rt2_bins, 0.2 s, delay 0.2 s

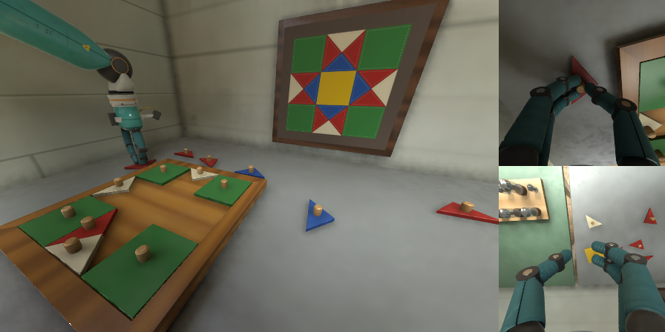R 375 -541 297, -1 0 -100, 0 100 0, 28, tips 0 -23 145, 12 22 147, -12 22 147. L 453 531 27, 0 0 -100, -28 -96 0, 5, tips 0 12 146, 12 -9 148, -12 -9 148. Base. Camera 184 41 209, 82 40 -41, 44 -90 0

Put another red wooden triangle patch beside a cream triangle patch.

0 128 128 128 128 128 128 197 128 128 128 128 128 128 128 128 128 128 128 136 128 128 128 255 128 128 128 128 128 128 128 128 128 128 128 128
